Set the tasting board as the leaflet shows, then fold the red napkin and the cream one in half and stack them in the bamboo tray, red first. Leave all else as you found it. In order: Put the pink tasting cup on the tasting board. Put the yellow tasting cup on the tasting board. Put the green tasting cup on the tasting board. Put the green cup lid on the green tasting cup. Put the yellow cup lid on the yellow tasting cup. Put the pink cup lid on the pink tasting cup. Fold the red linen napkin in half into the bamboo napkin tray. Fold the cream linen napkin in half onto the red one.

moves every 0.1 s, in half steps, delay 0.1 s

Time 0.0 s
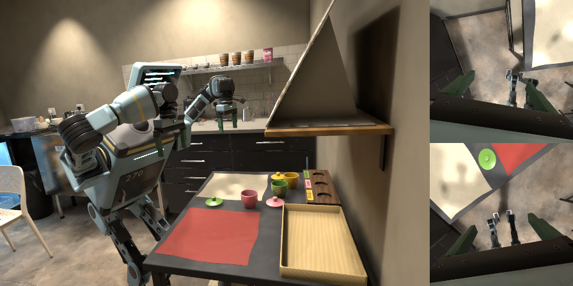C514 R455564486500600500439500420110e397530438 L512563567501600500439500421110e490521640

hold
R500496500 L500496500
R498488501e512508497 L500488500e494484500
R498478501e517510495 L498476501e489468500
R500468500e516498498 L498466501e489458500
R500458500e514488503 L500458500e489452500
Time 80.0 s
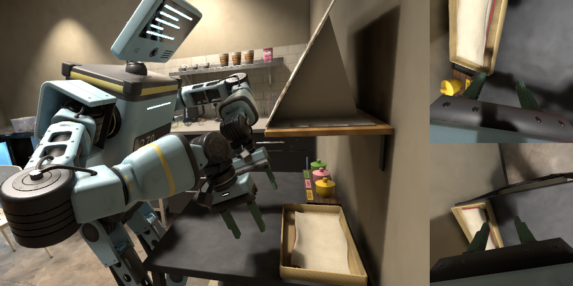C514 R508586384539592492412540526064e425537338 L527585438537592486412540526070e523506517

R453482495499500496500 L463482531e503484518
R470486496499500498500 L476486519499500498500e501488510
R485494498 L488494510
hold
R500500500500500500500
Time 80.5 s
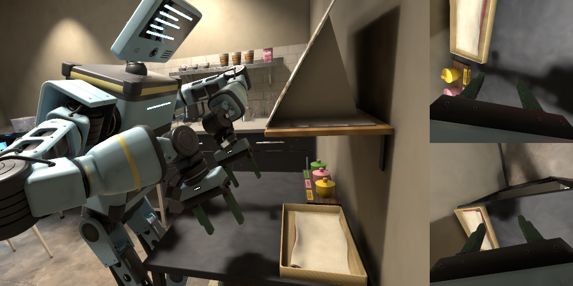C514 R498582383542591491413542526070e418533336 L520581444540591485413542525070e523503520

hold
hold
hold
hold
hold
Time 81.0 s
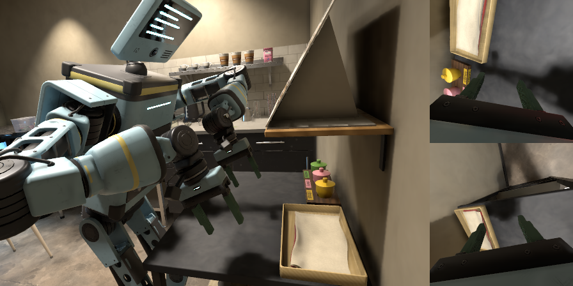C514 R498582383542590491413542526070e418533336 L520581444540591485413542526070e523503520

hold
hold
hold
hold
hold
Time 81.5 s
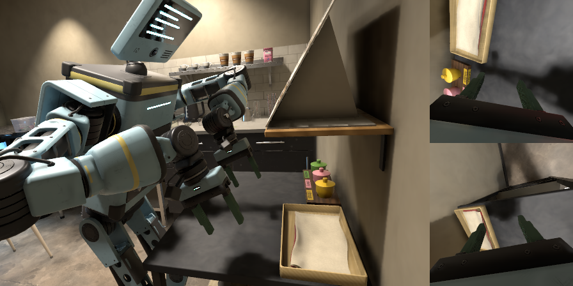C514 R498582383542590491413542526070e418533336 L520581444540591485413542526070e523503520

done
